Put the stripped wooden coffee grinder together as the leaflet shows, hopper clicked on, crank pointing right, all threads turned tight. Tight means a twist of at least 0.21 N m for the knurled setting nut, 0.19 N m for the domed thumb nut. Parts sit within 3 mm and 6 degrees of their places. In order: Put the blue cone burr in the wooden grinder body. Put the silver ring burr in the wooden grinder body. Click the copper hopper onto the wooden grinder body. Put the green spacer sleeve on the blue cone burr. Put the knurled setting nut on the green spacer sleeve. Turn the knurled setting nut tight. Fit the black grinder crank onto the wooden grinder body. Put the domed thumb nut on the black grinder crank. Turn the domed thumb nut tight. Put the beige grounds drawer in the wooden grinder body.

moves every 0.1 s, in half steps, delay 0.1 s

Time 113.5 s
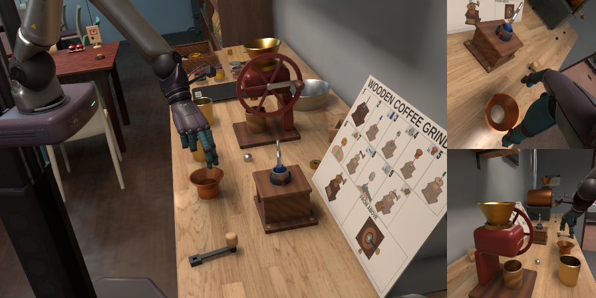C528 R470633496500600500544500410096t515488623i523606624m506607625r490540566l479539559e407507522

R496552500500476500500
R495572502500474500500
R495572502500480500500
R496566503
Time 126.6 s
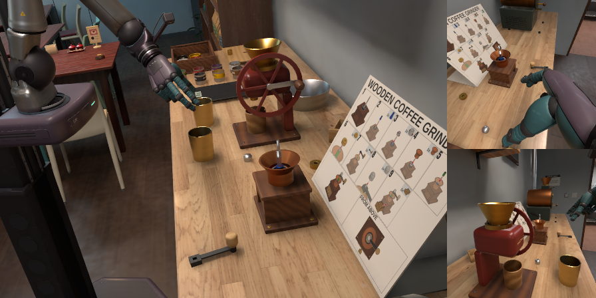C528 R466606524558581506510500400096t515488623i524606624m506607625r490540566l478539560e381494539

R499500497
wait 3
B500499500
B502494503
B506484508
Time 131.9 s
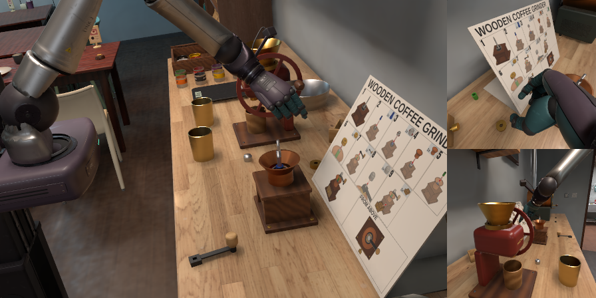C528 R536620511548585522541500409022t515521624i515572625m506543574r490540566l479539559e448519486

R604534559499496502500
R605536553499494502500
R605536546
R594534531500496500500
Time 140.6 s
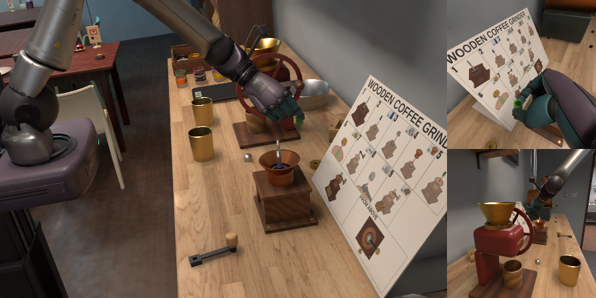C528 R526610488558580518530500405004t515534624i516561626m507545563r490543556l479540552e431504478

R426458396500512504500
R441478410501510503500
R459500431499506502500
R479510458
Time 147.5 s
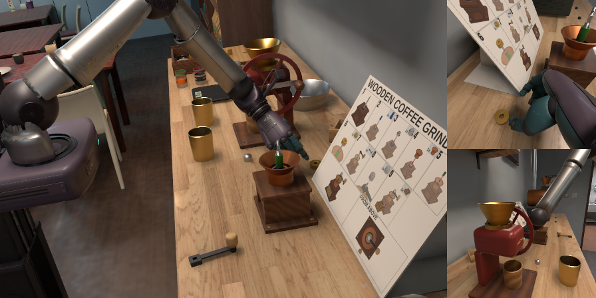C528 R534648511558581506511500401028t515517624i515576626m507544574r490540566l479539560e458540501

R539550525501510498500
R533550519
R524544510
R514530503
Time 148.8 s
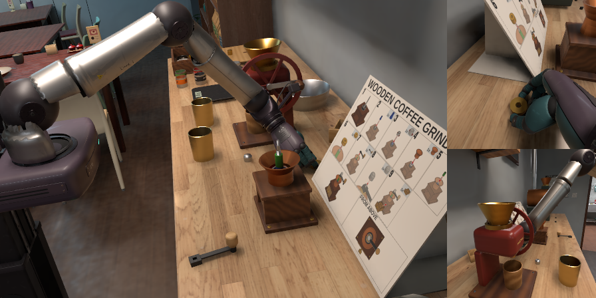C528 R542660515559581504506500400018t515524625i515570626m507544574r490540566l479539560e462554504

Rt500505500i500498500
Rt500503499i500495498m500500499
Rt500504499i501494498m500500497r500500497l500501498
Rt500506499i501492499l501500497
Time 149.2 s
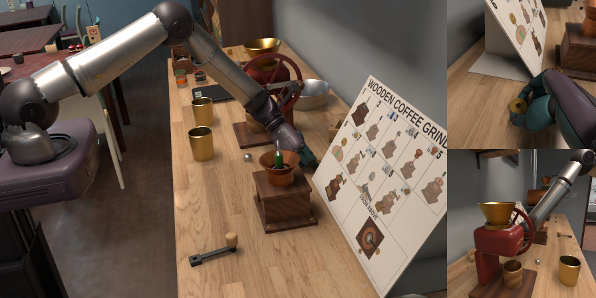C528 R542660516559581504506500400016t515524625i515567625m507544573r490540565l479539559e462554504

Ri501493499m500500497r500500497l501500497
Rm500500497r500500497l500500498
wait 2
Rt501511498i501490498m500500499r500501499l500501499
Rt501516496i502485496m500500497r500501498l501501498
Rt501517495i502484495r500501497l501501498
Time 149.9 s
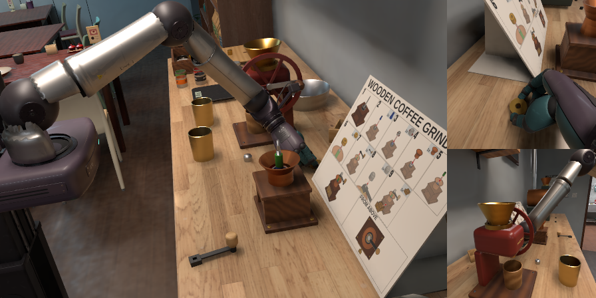C528 R542660515559581504506500400016t515525625i515567626m507544569r490541561l478540555e462554504

Rm500500497l501501498
Rm500500497r499501497l500501498
Rt502516496l500500498
hold
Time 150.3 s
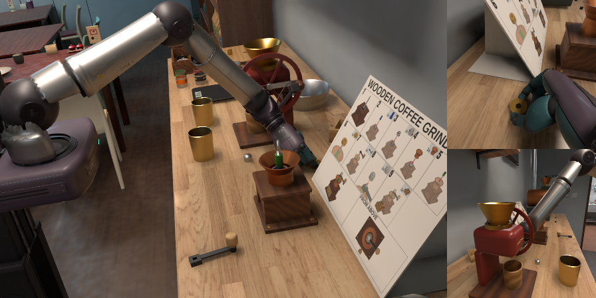C528 R542660515559581504506500400015t515525624i515566626m507544564r490542557l479541553e462554504

Rm500501499r500501499l500501499
Rl501499501
hold
hold
Rl501499501
hold
Rl501499501
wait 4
R487468491499494502500
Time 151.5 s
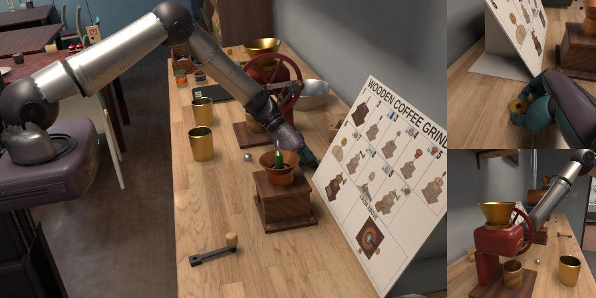C528 R542660515559581504506500400015t515525624i515566626m507545563r490543557l479539553e462554504

R473436482499486502500e476424485
R457406466499476502500
R444396452500470504500
R437392444500468504500
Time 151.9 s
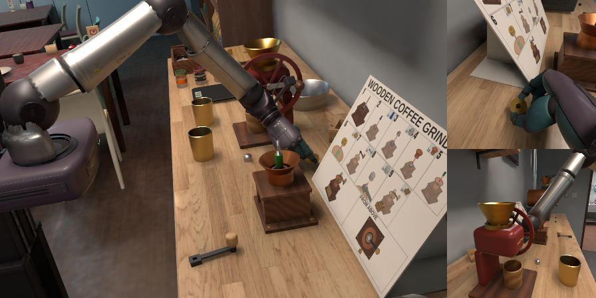C528 R538650513558581508515500401015t515525624i515566626m507545563r490543557l479539553e457538500

R435392439499468506500
R437392435500470504500
R441392431498472504500
R445396424499476502500
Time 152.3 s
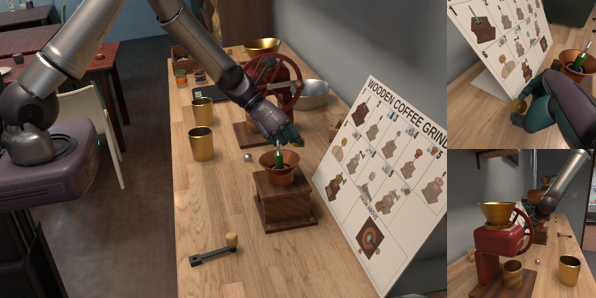C528 R527632503553583518533500405015t515525624i515566626m507545563r490543557l479539553e444517488

R450400415500478500500
R453410403501480498500
R458418395502482496500
R463430386502482496500
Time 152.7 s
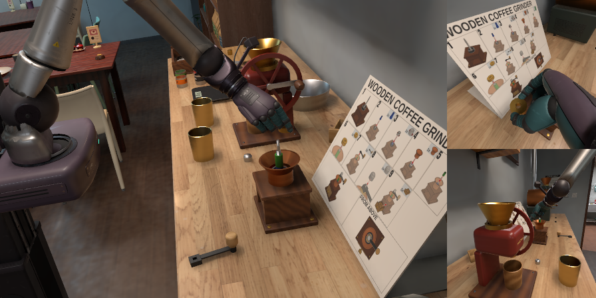C528 R519616489550583525545500411015t515525624i515566626m507545563r490543557l479539553e429503477

R466444383503482495500
R475472397502486496500
R483498421
R491510452501496498500
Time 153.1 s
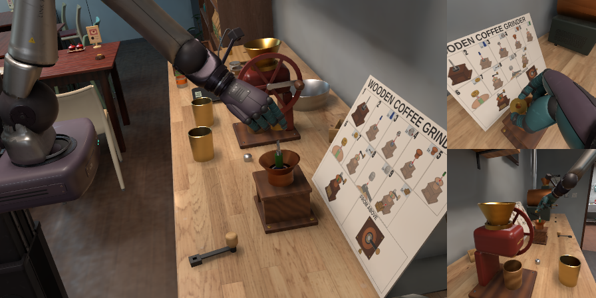C528 R515607471550581531553500415015t515525624i515566626m507545563r490543557l479539553e419498469

hold
hold
R496500498500500500500
hold
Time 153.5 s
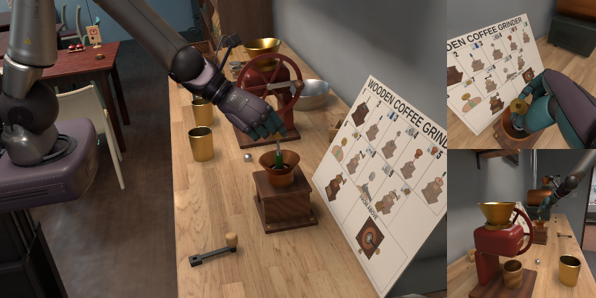C528 R514609467550581532554500416015t515525624i515566626m507545563r490543557l479539553e420498467

hold
hold
R496508498
R495516497
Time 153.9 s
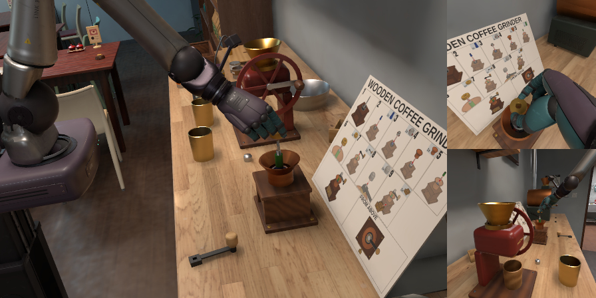C528 R514609467549581532554500416015t515525624i515566626m507545563r490543557l479539553e420498467

R495524497
R496524498
R496524498
R498522499
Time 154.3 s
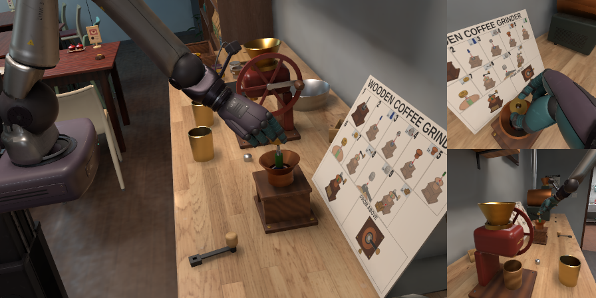C528 R514613467549581531554500416015t515525624i515566626m507545563r490543557l479539553e424500467

R498516499
R498508499
hold
hold
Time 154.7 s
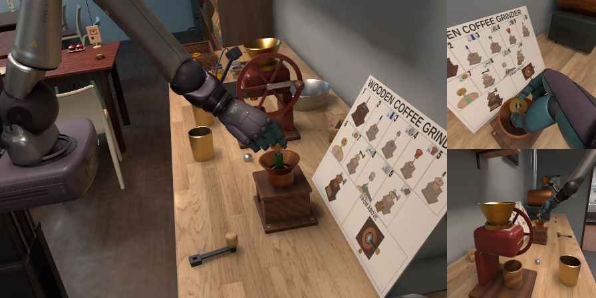C528 R514616467549581532554500416015t515525624i515566626m507545563r490543557l479539553e426501466

hold
R499512497
R499522497
R498522499
hold
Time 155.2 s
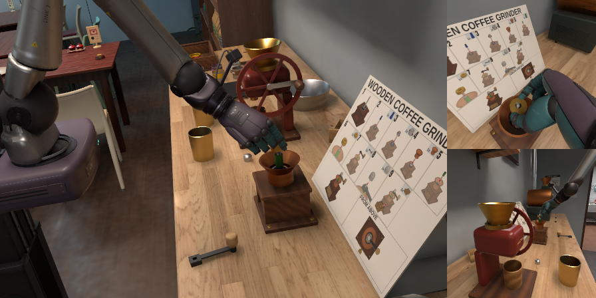C528 R514618467549581531554500416015t515525624i515566626m507545563r490543557l479539553e429502466

hold
hold
hold
R496498498500514500500
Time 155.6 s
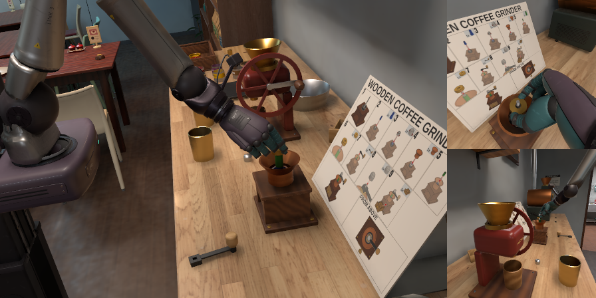C528 R514619467550581532554500416015t515525624i515567626m507545563r490543557l479539553e429502465

R496498500500530500500
R495498502500540500500
R495498502500544500500
R495498502500546500500
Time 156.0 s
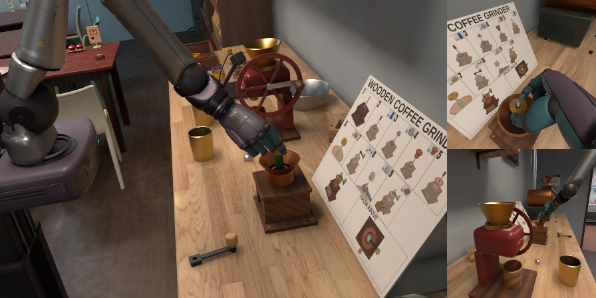C528 R514619467555581522537500407015t515525624i515566626m507545563r490543557l479539553e430503471

R495500502500546500500
R495500502500548500500
R494500503500546500500
R494500503500546500500
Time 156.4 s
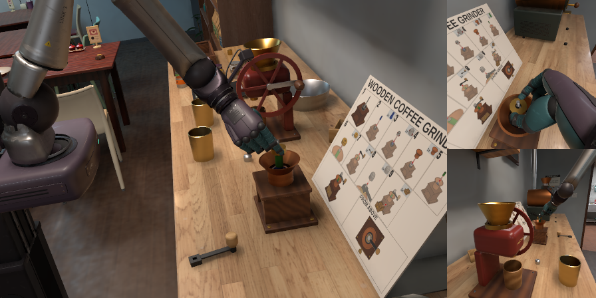C528 R514619468559581506511500401015t515525624i515566625m507545563r490543557l479539553e433505476

R496498503500546500500
R496500503502546501500
R496498503501546503500
R496500503499546502500
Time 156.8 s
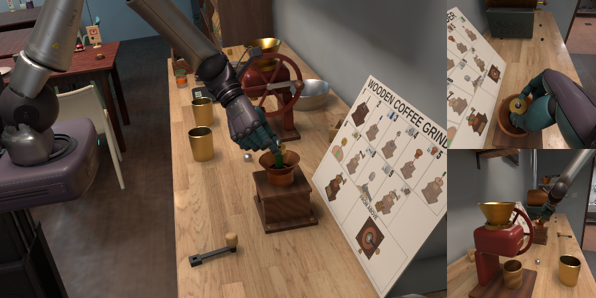C528 R514619468558581491484500401016t515525624i515566625m507545563r490543557l479539553e438509479

R496500503500546500500
R496500503500546500500
R496498503500546500500
R498498504500546500500
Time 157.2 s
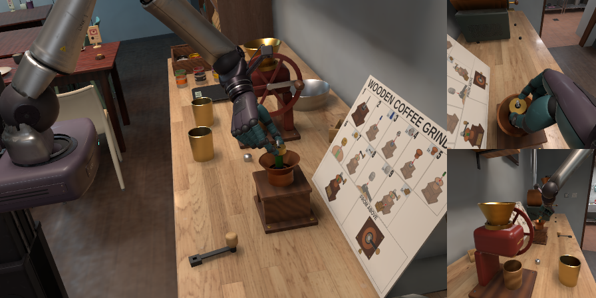C528 R514619468554581476459500409016t516525625i515566625m507545563r490543557l479539553e443513481

R498498504500544500500
R497500501500530500500
hold
hold
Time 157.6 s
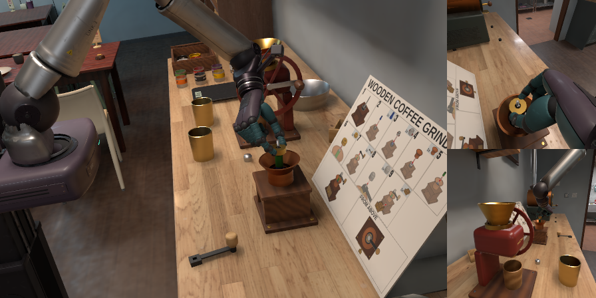C528 R514619468548581465442500419016t516525625i515566625m507545563r490543557l479539553e447517483

R496498498500502500500
hold
hold
hold
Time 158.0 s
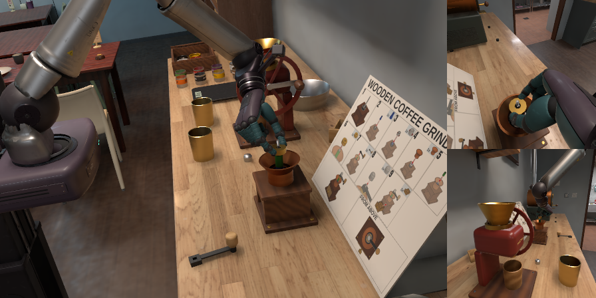C528 R514619468547581465441500419016t516525625i515566625m507545563r490543557l479539553e447518483

Rt500509498i501492498l500499501
Rt500501500i500499500l500500501
Rt500498500i500502500l500501500
Rt500496500i500504500l500501500
Rt499495500i500507500m500500502r500499502l500500501
Rm500499506r500498504l500499504
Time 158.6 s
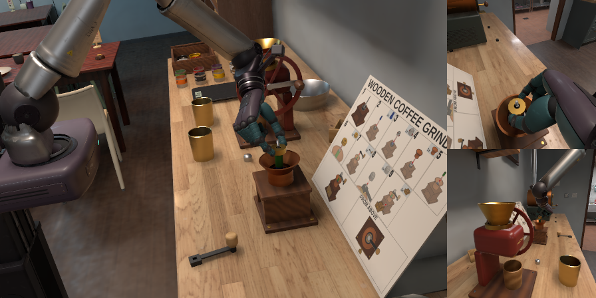C528 R513619468547581465441499419023t516520625i515570625m507545564r490542557l478539554e447518483

Rt499500500r500499503
Rm499500506r500499506l501500503
Rm499500505r500499505l501501503
Rm500500504r500499505l501500502
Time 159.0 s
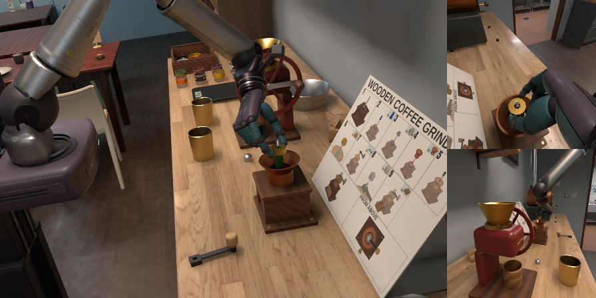C528 R513619468547581465441500419024t515520625i515574626m506544571r490540563l479539558e447518483

Rm500499503r500500502l500500501
Ri500499500m500500502r500500501
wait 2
R472502490500496500500
R452506484500494500500
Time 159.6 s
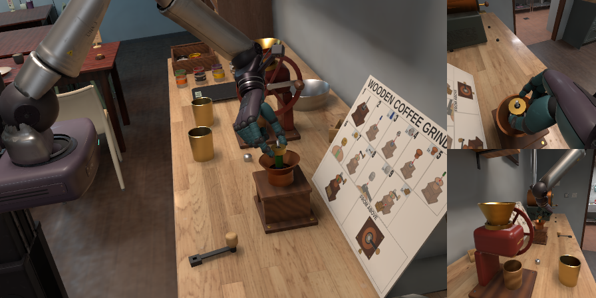C528 R513619468547581465441500419024t515520625i515573626m506544574r490540566l479539559e447517483

R463504485501492498500
R491504486500492500500t498505499
R518502482502492501500t498508499
R531502476500492500500t499509499
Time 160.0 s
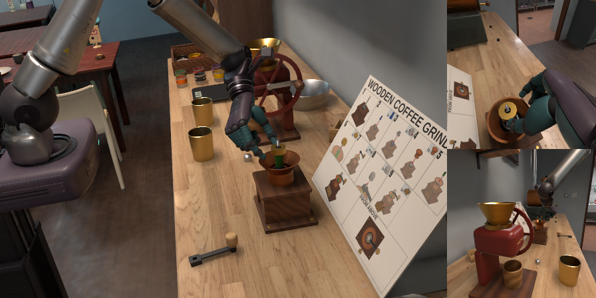C528 R509620467549581468445500416029t514515625i515573626m506544574r490540566l479539559e445515482

R529500466500492500500t502509499
R529500466500494500500t505510499
R544500498500494500500t506512499
R556500536500494500500t505514499
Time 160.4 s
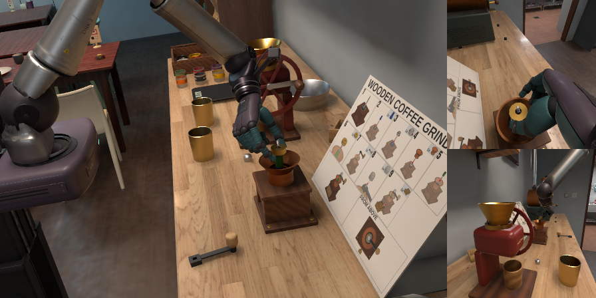C528 R515620464551581471449500414029t513514625i515573626m506544574r490540566l479539559e446516480

R534500547500492500500t503511499
R498500538500490500500t500499500e495500522
R473500531501490498500t498495501m500498500
R443502527500492500500t498494501m500499499
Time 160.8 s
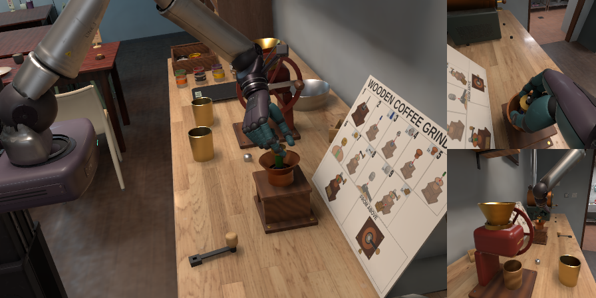C528 R519620469552581473453500412020t517525624i515576626m506544575r490540566l479539559e447517483

R437498535500492500500
R447498533500492500500i499493499
R463498485500492500500t500499500i500492499
R472500433500492500500
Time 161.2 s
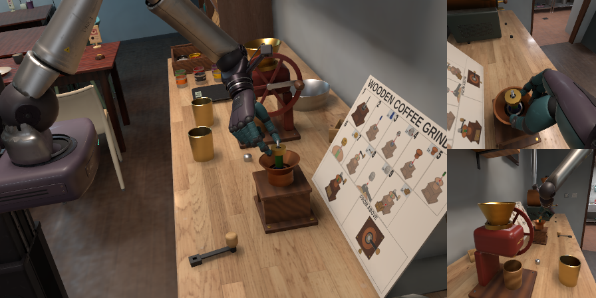C528 R510620475554581475458500409023t515521625i515574625m506543574r490540566l479539559e442514485

R492500426500492500500i501500500
R509500453502490501500i500501500
R526498480500490500500
R536500483500492500500
